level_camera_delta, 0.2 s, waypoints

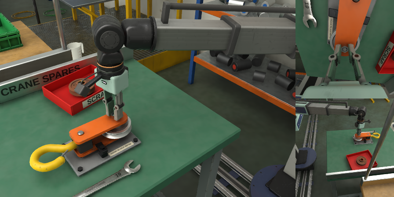R -90 483 602, 0 100 0, -78 0 63, 18. Base. Camera 581, 0 59 81, 100 0 0

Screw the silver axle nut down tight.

R500500500500500500510 B500500500
